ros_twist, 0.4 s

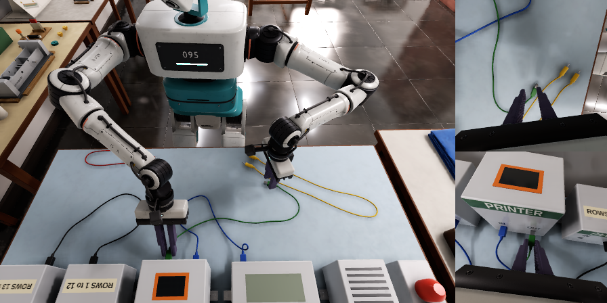R 647 -26 830, 50 4 -87, 8 -100 0, 16. L 404 274 838, 0 0 -100, -94 -33 -1, 30. Base. Camera 781 160 1544, -57 -5 -82, -7 100 -1

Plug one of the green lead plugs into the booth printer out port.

right_twist: {linear: {x: 0.044, y: 0.003, z: 0.000}, angular: {x: 0.00, y: 0.00, z: 0.00}}
right_gripper: {position: 0.000}
left_twist: {linear: {x: 0.000, y: 0.000, z: 0.000}, angular: {x: 0.00, y: 0.00, z: 0.00}}
left_gripper: {position: 0.030}
cmd_vel: {linear: {x: 0.000, y: 0.000}, angular: {z: 0.000}}
